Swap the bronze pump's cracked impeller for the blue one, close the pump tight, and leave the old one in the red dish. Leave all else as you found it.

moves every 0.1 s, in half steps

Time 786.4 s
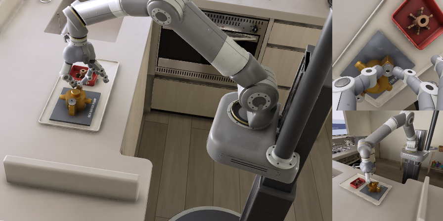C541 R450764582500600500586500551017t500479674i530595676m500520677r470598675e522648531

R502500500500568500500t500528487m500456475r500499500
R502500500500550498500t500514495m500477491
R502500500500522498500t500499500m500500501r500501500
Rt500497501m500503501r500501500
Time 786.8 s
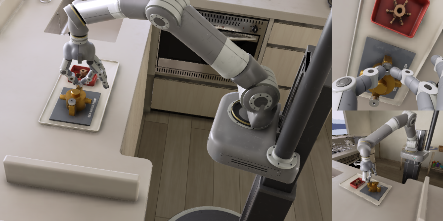C541 R451762582499600500598501517005t500485672i530595676m500514675r470597676e521649528

Rt500490502m500509502
Rt500489503m500510502
Rm500507501
Rt500487504
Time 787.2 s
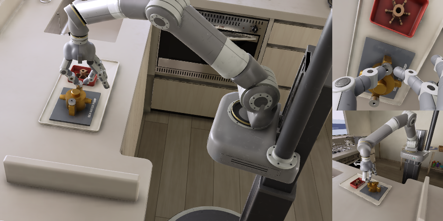C541 R451762583499600500599501517016t500484671i530595676m500523677r470598676e521649528

Rt500485505
Rt500484505
Rt500483505
Rt500492502
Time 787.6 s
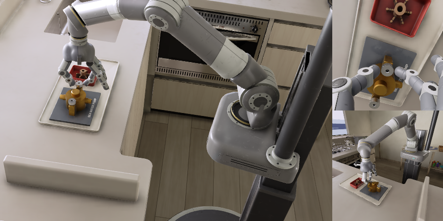C541 R451764582500600500598500517031t500471676i530595676m500525677r470598676e520650528

Rt500501500i500515492m500501500r500513492
R500498500i500519489r500515491
Ri500524485m500502501r500516490
Ri500516489r500514490
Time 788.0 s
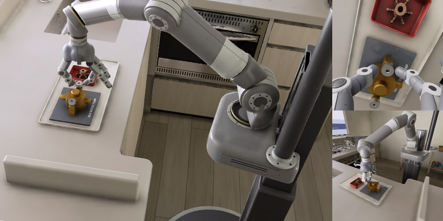C541 R450764582500600500598500518032t500470676i530612667m500526678r470611668e520650528

R500496500i500512491r500511491
R500490500t500499500m500501500r500509492
R502474500502494504500t500491500i500504497m500509500r500506495
R502454498504486508500t500482500m500518500
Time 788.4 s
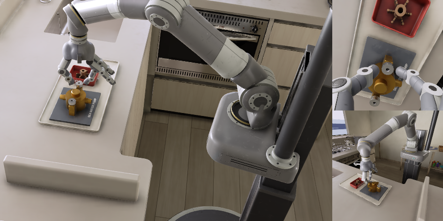C541 R450761582499600500598501520035t500470676i530624658m500528678r470623658e522648527

R508432496509470516500t500478500i500501499m500522500
R516418495517452525500
R526414491521444529500i500502498
R535418485525444527500t500495500
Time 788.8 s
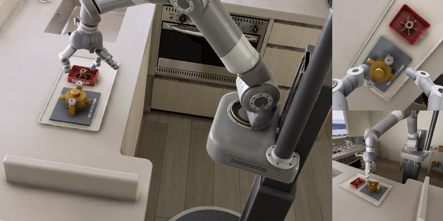C541 R453744581480598508585513551076t500450676i530623659m500549678r470625657e539631525

R543426482529446525500
R551436478531450523500i500503497e621436483
R559450476531452521500i500503497e619450484
R565470474533456519500
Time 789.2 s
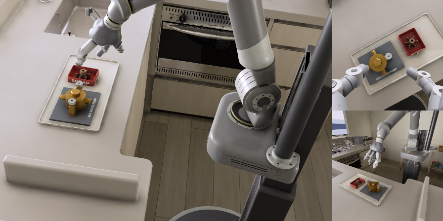C541 R464729576457589517555510583079t500448676i530623659m500550678r470624657e566616522

R557488478529464515500
R536502487518478507500
R512508496508492504500
R500508498502498500500
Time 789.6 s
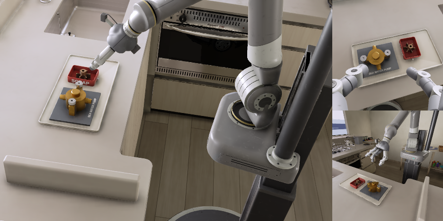C541 R472728573447582522538500592079t500448676i530622659m500550678r470624657e580612523

hold
hold
hold
R498500500
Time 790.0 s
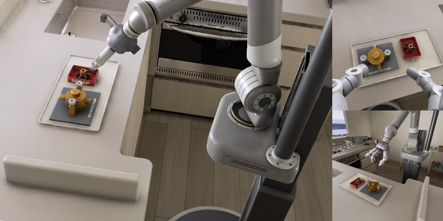C541 R472729573447582522538500592079t500448676i530622659m500550678r470624657e580612523

hold
hold
hold
hold
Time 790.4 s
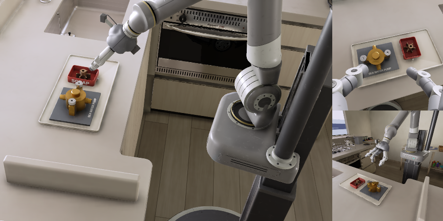C541 R472729573447582522538500592079t500448676i530622659m500550678r470624657e580612523

hold
hold
hold
hold
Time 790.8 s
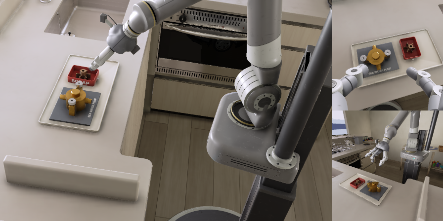C541 R472729573447582522538500592079t500448676i530622659m500550678r470624657e580612523

done
